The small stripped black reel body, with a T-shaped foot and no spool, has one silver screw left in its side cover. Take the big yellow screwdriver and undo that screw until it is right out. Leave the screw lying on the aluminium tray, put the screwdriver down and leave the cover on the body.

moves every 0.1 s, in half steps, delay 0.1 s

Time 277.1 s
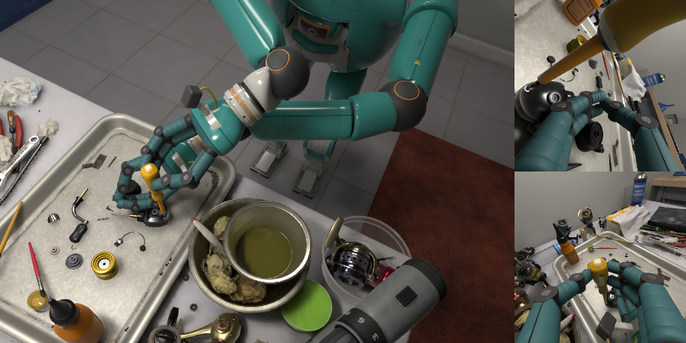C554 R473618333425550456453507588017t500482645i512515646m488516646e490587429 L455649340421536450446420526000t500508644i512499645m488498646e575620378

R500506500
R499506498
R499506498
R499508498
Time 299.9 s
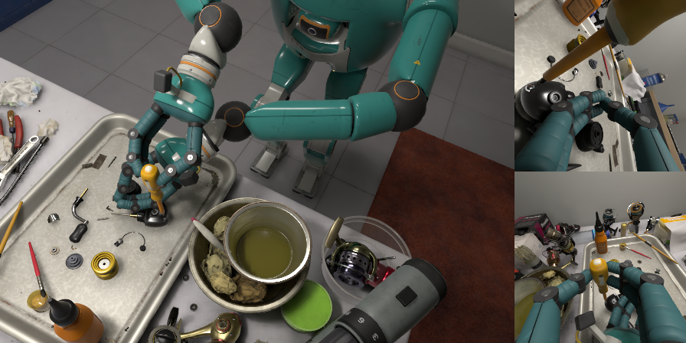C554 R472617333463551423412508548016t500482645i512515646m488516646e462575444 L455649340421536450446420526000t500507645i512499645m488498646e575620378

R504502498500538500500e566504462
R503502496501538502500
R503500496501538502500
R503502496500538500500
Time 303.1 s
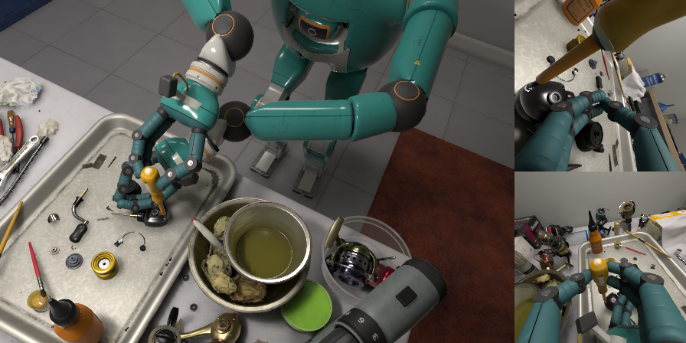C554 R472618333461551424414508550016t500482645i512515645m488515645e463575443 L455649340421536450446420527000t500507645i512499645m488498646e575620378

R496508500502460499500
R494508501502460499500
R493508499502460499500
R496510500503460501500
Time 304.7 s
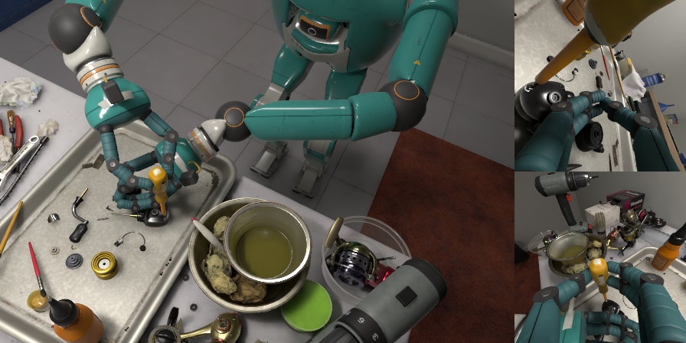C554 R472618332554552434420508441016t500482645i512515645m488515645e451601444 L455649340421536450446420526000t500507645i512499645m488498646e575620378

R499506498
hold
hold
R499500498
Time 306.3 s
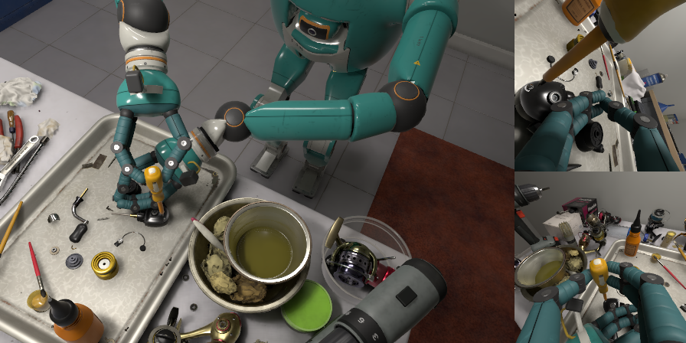C554 R472617332510552415401507493016t500482645i512515645m488516645e448580454 L455649340421536450446420527000t500507645i512499645m488498646e575620378

R502500499502538499500
R501500497500540500500
R504500498498540501500
R504500498500538500500
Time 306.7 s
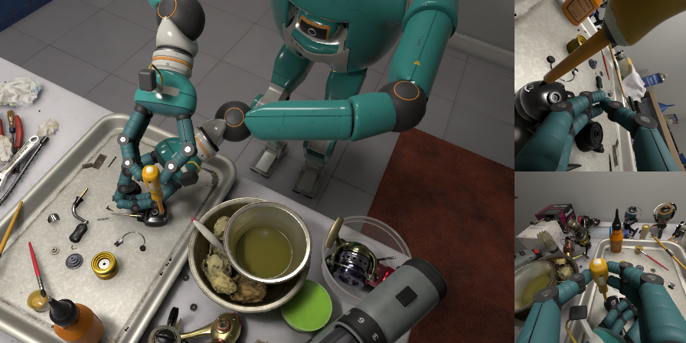C554 R472617333486552416403508521016t500482645i512515645m488516645e454574451 L455649340421536450446420526000t500507645i512499645m488498646e575620378

R502500499500538500500
R502502499500538500500e550492470
R504502498500538500500
R504500498500538500500
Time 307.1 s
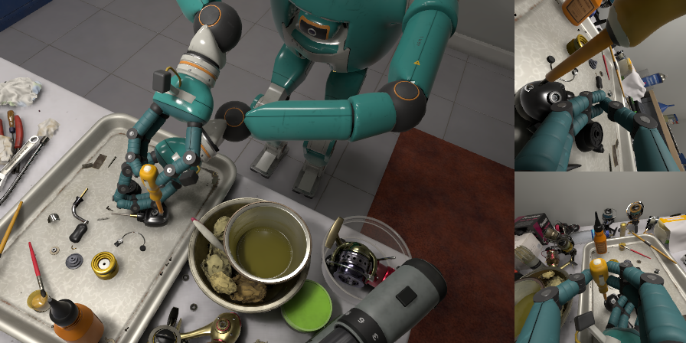C554 R472617333462552423413508548016t500482645i512515645m488516645e464573444 L455649340421536450446420526000t500507645i512499645m488498646e575620378

R504502498500538500500
R503502496500536500500
R503502496501536502500
R503502496501538502500
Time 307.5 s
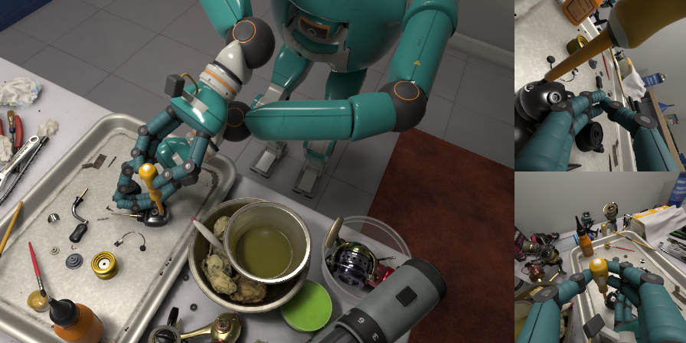C554 R472617333443552437430508571016t500482645i512515645m488516646e476575437 L455649340421536450446420526000t500507645i512499645m488498646e575620378

R505502497500536500500
R505502497500528500500
R502500499500518500500
R499502498500510500500
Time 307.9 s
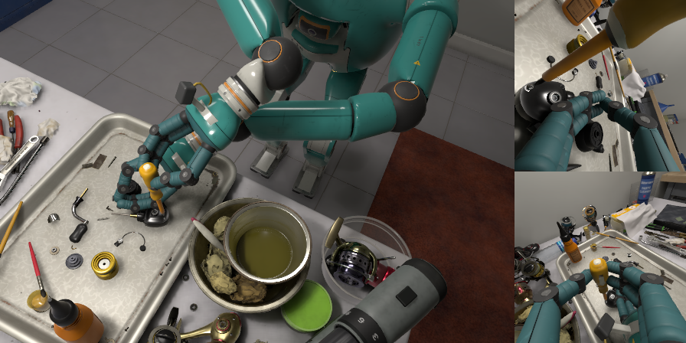C554 R473617333428552454450508586016t500482645i512515645m488516646e490582430 L455649340421536450446420526000t500507645i512499645m488498646e575620378

R499500498
hold
hold
R500504500
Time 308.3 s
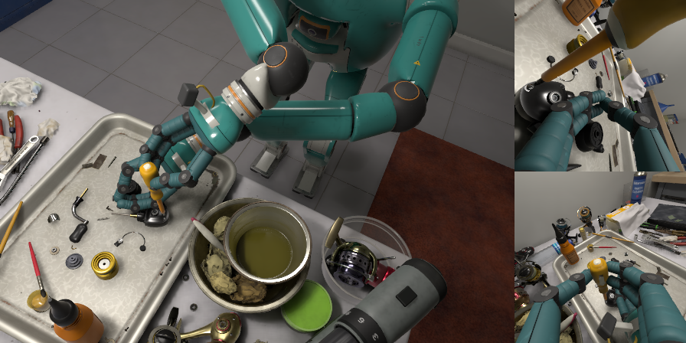C554 R473617333426552457454508588016t500482645i512515645m488516646e493584429 L455649340421536450446420526000t500507645i512499645m488498646e575620378

R500508500
R500508500
R500506500
R500506500
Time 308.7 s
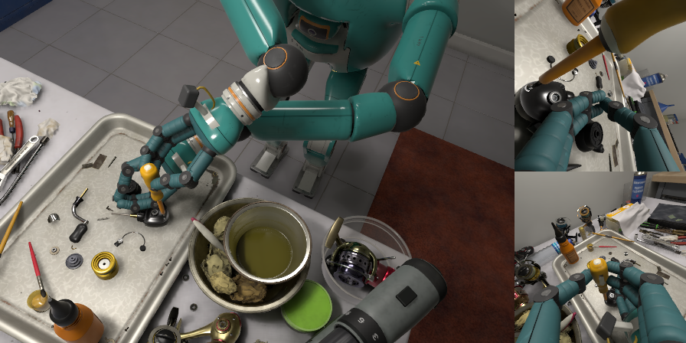C554 R473618333426552457454508588016t500482645i512515645m488516646e493584429 L455649340421536450446420526000t500507645i512499645m488498646e575620378

R499506498
R499506498
R499508498
hold
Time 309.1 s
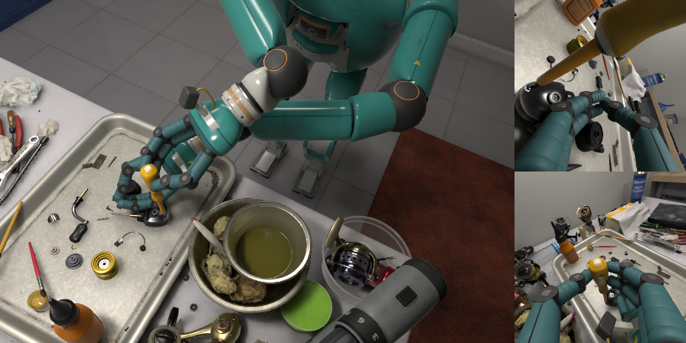C554 R473618333426552457454508588016t500482645i512515645m488516645e493584429 L455649340421536450446420527000t500507645i512499645m488498646e575620378

hold
R499508498500484500500
R496508500500468500500
R495508503501462497500
R496508502501460497500
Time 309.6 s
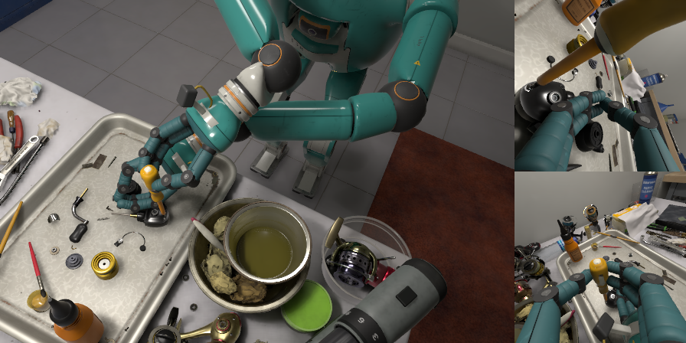C554 R472618333431551448444508582016t500482645i512515645m488516645e486580432 L455649340421536450446420527000t500507645i512499645m488498646e575620378

R496508502502460499500
R496508500502460499500
R496508500502460499500e442486536
R496508500502460499500e445490537
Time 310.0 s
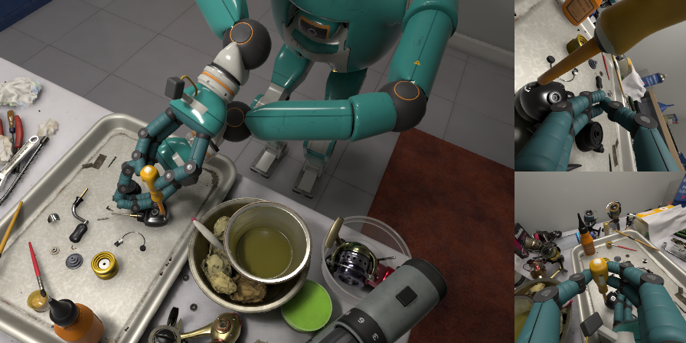C554 R472618333450551430422509563016t500482645i512515645m488516645e471574440 L455649340421536450446420527000t500507645i512499645m488498646e575620378

R496508500502460499500
R495508498502460499500
R495508498502460499500
R496508500502460499500
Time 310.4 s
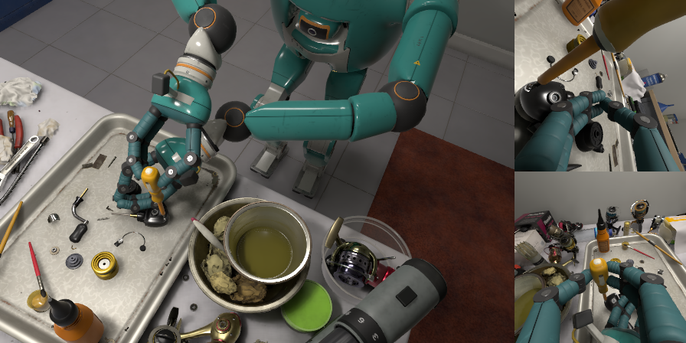C554 R472618333472551419408508537016t500482645i512515645m488515645e459573447 L455649340421536450446420527000t500507645i512499645m488498646e575620378

R496508500502460499500
R497510499502460499500
R496510497502462499500
R495510498500464500500
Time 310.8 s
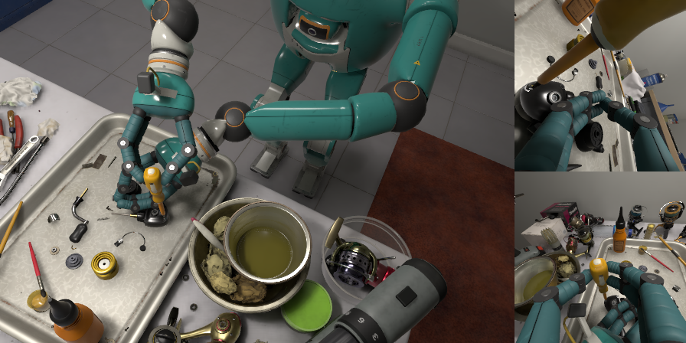C554 R472618333497552415401508509016t500482645i512515645m488516645e451575452 L455649340421536450446420527000t500507645i512499645m488498646e575620378

R496508497500464500500
R496508497502464499500e468570499
R496508497502462499500
R496508497500460500500
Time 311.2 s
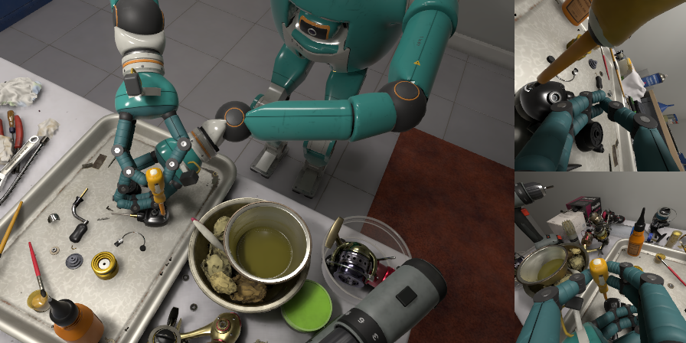C554 R472618333519552417402508482016t500482645i512515645m488516645e445584454 L455649340421536450446420527000t500507645i512499645m488498646e575620378

R498508496500460500500
R498508496500460500500 Lt500499499
R498508496502460499500
R500506496502460499500
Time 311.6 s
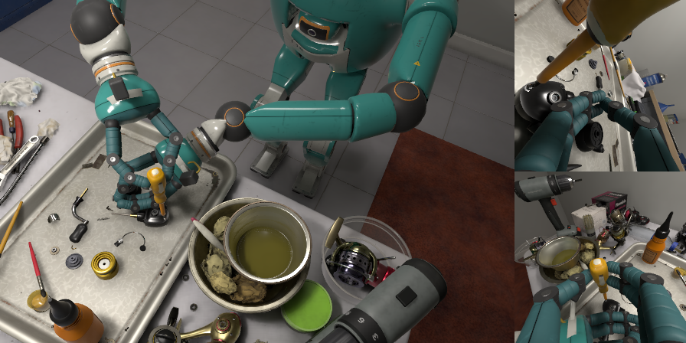C554 R472618332542552426411508455016t500482645i512515645m488516645e445598450 L455649340421536450446420527000t500507645i512499645m488498646e575620378

R503508496499470498500
R502508499499486498500
hold
hold
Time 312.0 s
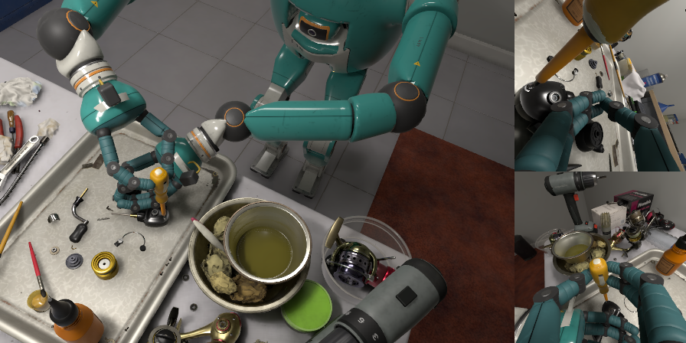C554 R473618332557551436422508437016t500482645i512515645m488516645e453601442 L455649340421536450446420526000t500508644i512499645m488498646e575620378

hold
hold
R500500500
R500494500503502501500
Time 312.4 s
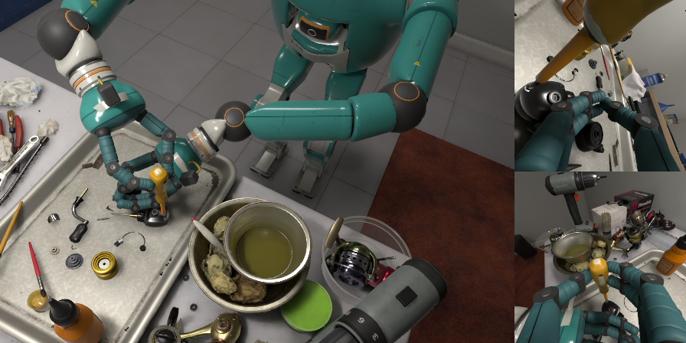C554 R473618332557551436423508437016t500482645i512515645m488516645e453601442 L455649340421536450446420526000t500508644i512499645m488498646e575620378

R497492499501516502500
R497492499500530500500
R499498503500536500500
R501500502500538500500
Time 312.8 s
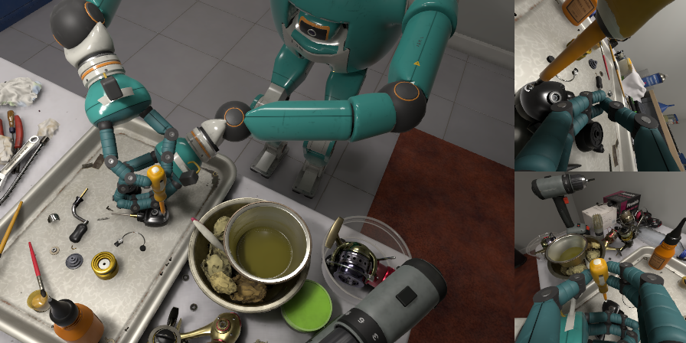C554 R472617332547552429414508450016t500482645i512515645m488516646e448599446 L455649340422536450446420527000t500508644i512499645m488498646e575620378

R501500502500538500500
R501500502500538500500e496442523 Lt500498500
R503502501499538498500
R502502499501538497500e524426507
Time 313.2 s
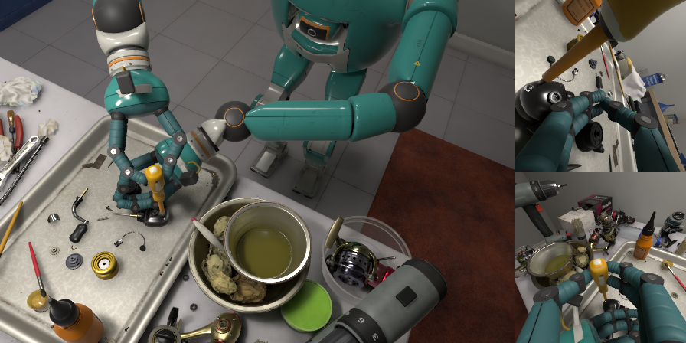C554 R472617333524552418403508476016t500482645i512515645m488516646e444590453 L455649340421536450446420526000t500508645i512499645m488498646e575620378

R500502500502538499500 Lt500498499
R501500502500538500500
R501502502502538499500
R501500497502538499500
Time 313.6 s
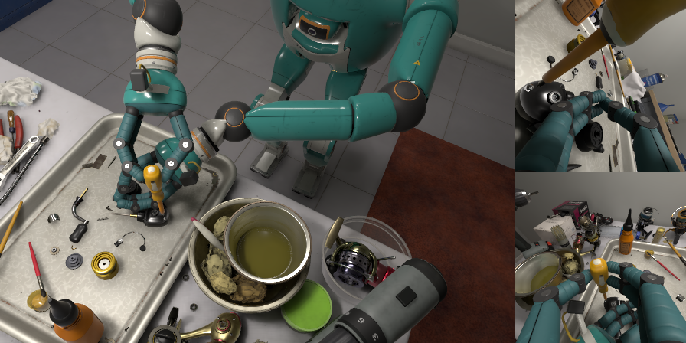C554 R472617333501552414400508504016t500482645i512515645m488516646e450575454 L455649340421536450446420526000t500507645i512499645m488498646e575620378

R501500497500538500500
R502500499498538501500
R504498498500538500500
R504500498500538500500
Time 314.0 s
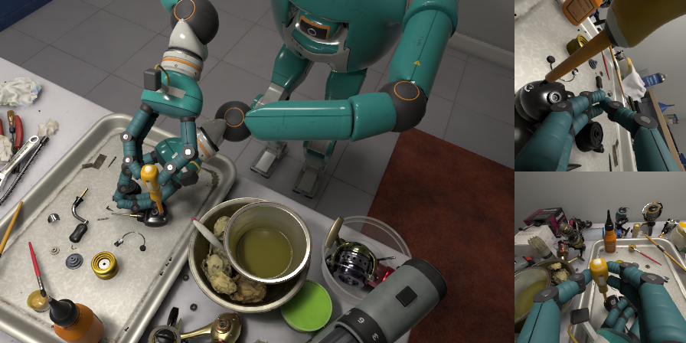C554 R472617333477552417405508531016t500482645i512515645m488516646e457571450 L455649340421536450446420526000t500507645i512499645m488498646e575620378

R504502498500538500500
R504502498500538500500
R504502498500538500500
R504502498500538500500
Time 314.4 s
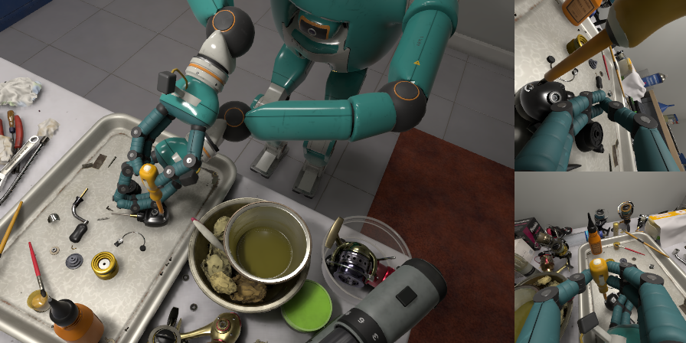C554 R472617333455552427418509557016t500482645i512515645m488516646e467571443 L455649340421536450446420526000t500507645i512499645m488498646e575620378

R504502498500538500500
R503500496500538500500
R504502495500538500500
R505502497500536500500
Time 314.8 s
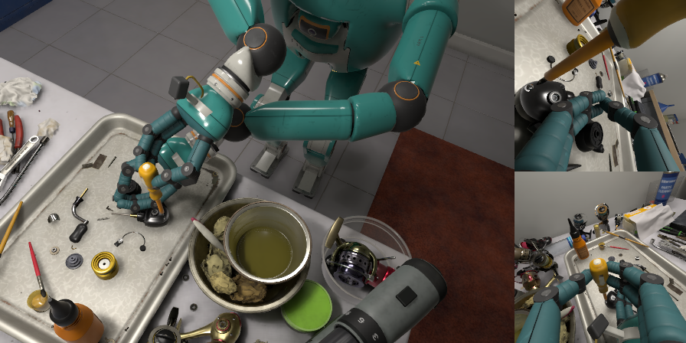C554 R472617333436552443438509578016t500482645i512515645m488516646e480575435 L455649340421536450446420526000t500507645i512499645m488498646e575620378

R504500498501528502500
R501500497501518502500
hold
R500502500500502500500
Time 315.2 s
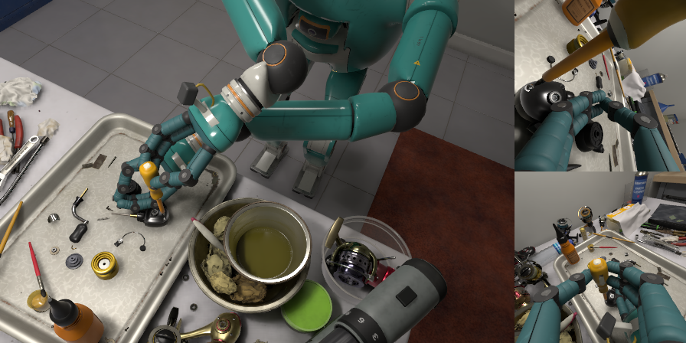C554 R473617333427552456454508588016t500482645i512515645m488516646e493582430 L455649340421536450446420526000t500507645i512499645m488498646e575620378

hold
hold
R499504498
R499506498
R499508498
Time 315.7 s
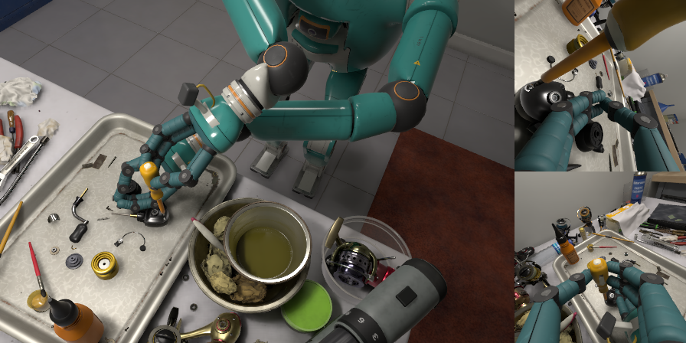C554 R473617333426552457454508588016t500482645i512515645m488516646e493583429 L455649340421536450446420527000t500507645i512499645m488498646e575620378

R501508497
R502508499
R500506500
hold
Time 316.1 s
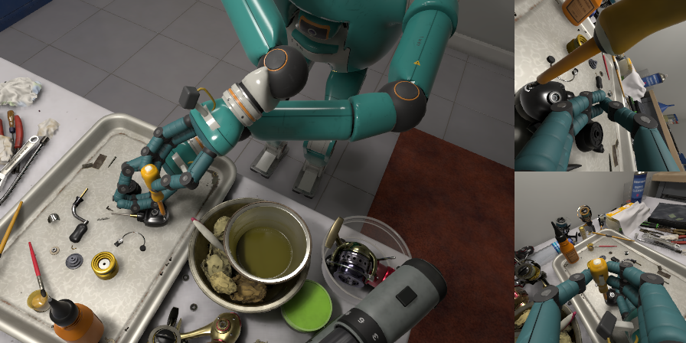C554 R473618333426552456454508588016t500482645i512515645m488516646e493583429 L455649340421536450446420527000t500507645i512499645m488498646e575620378

R499508498501500497500
hold
hold
R497508499502484499500
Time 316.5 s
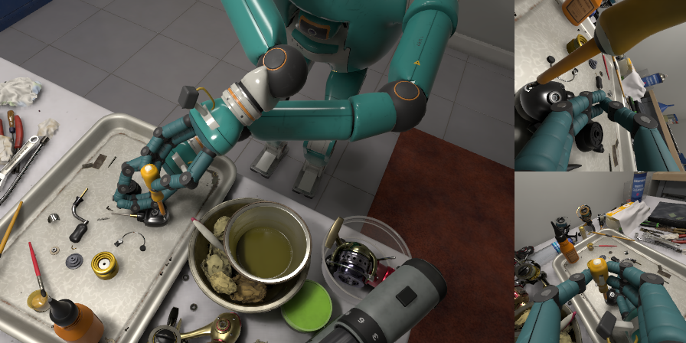C554 R473618333427552456454509588016t500482645i512515645m488516645e493583429 L455649340421536450446420527000t500507645i512499645m488498646e575620378

R496508500502468499500e434456529
R492508502500462500500e431452536
R496508500502460499500e432464538
R496508502502460499500
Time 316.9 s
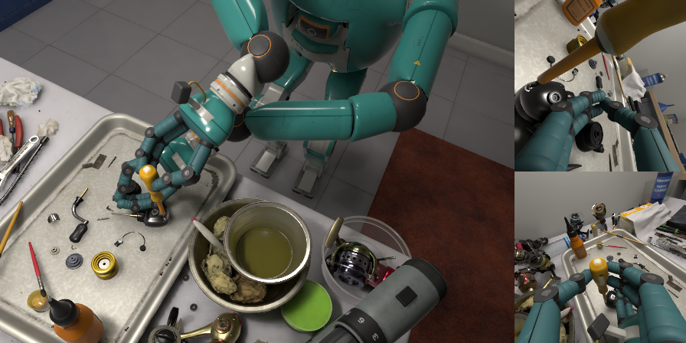C554 R472618333438551441435509576016t500482645i512515645m488515645e483576434 L455649340421536450446420527000t500507645i512499645m488498646e575620378

R495508503502460499500
R496508500502460499500 Lt500499499
R496508500502460499500
R496508500502460499500
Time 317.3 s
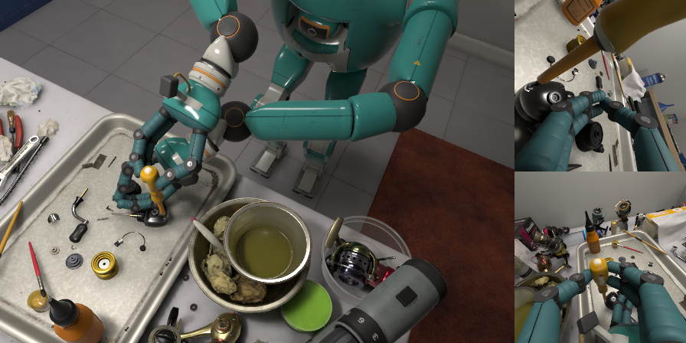C554 R472618333458552426416508554016t500482645i512515645m488515645e469571442 L455649340421536450446420527000t500508645i512499645m488498646e575620378

R496508500502460499500
R495508498502460499500
R495508498502460499500
R495508498502460499500e469506522
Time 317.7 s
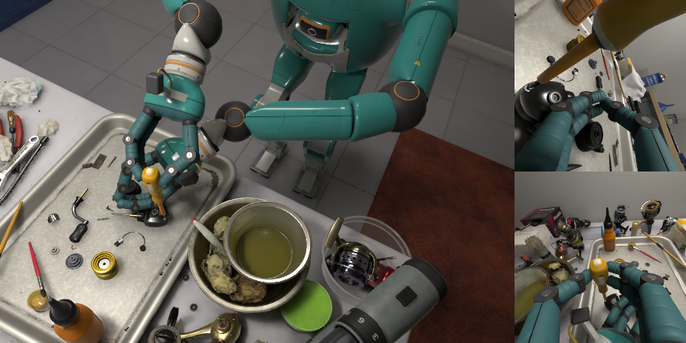C554 R472618333481552417404508527016t500482645i512515645m488515645e458572449 L455649340421536450446420527000t500508644i512499645m488498646e575620378

R496510500502460499500
R496510500502462499500
R496508497502464499500e466538509
R495508496500464500500e460562506
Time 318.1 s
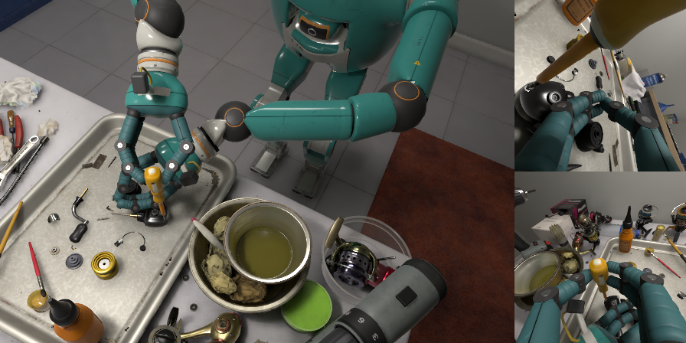C554 R472618333506552415400509499016t500482645i512515645m488515645e451574453 L455649340421536450446420527000t500508644i512499645m488498646e575620378

R494508497500462500500e462578501 Lt500498500
R495508498500460500500
R496508497502460499500
R498508496502460499500 Lt500498499
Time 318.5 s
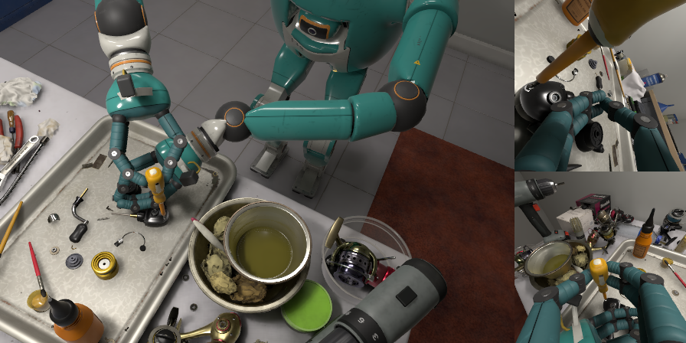C554 R472618333529552420405508471016t500482645i512515645m488515646e444588453 L455649340421536450446420526000t500508645i512499645m488498646e575620378

R498508496500460500500
R498508496500460500500
R500506496500460500500
R502508499500472500500
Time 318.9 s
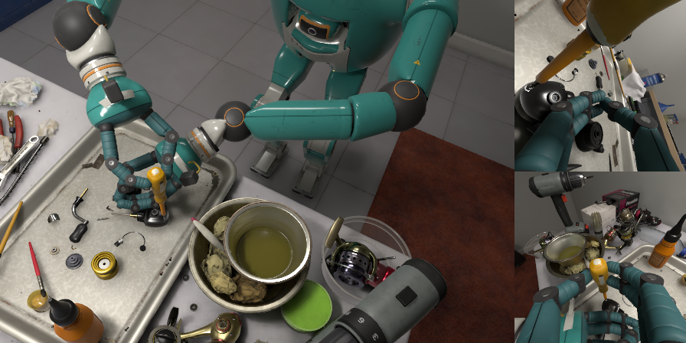C554 R472618332551552432417508445016t500482645i512515645m488515646e448599447 L455649340421536450446420526000t500507645i512499645m488498646e575620378

R502508499500488500500
hold
hold
hold
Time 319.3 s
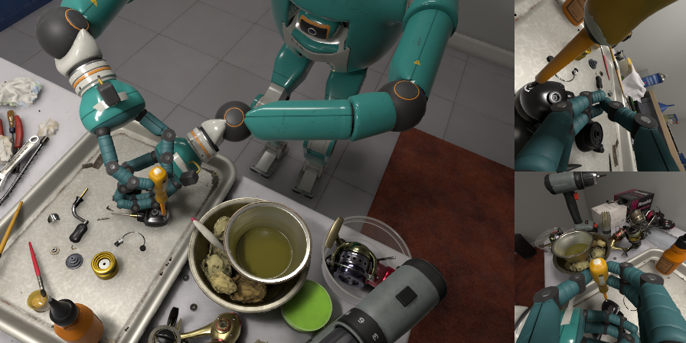C554 R472618332557552436422508437016t500482645i512515645m488515646e454600442 L455649340421536450446420527000t500507645i512499645m488498646e575620378

R500500500
R500494500503502501500
R499492498500516500500
R499492498500530500500
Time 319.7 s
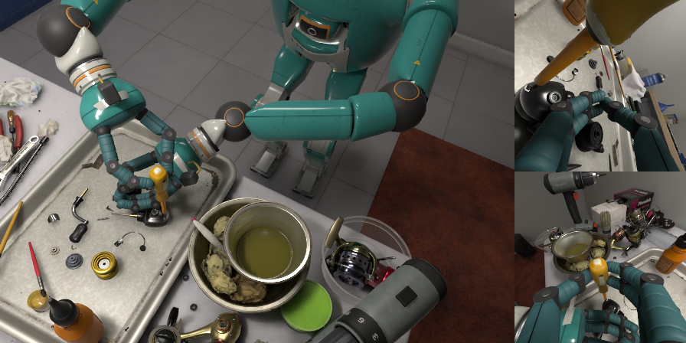C554 R473617332555553435421508439016t500482645i512515645m488515646e454600442 L455649340421536450446420526000t500507645i512499645m488498646e575620378

R497498504500536500500
R501498502500538500500
R501502502500538500500
R501500502500538500500e497442520
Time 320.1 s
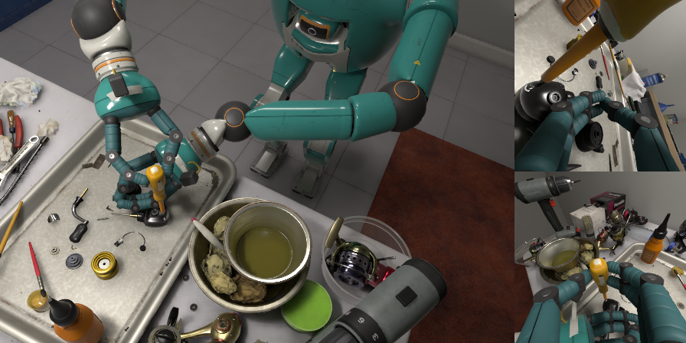C554 R472617332536553423407508463016t500482645i512515645m488515646e445595451 L455649340421536450446420526000t500507645i512499645m488498646e575620378

R501502502502538499500
R500500500502538499500e526426506
R502500499499538498500
R502500499500538500500
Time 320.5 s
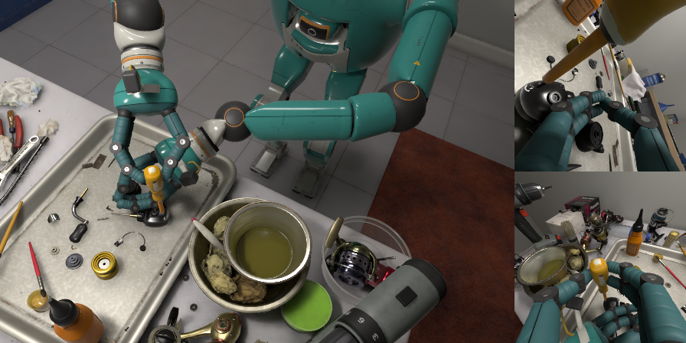C554 R472617333513553416401508490016t500482645i512515645m488515646e447581454 L455649340421536450446420527000t500507645i512499645m488498646e575620378

R500502500502538499500
R502502499502538499500e524490485
R502500499500538500500
R502502499500538500500
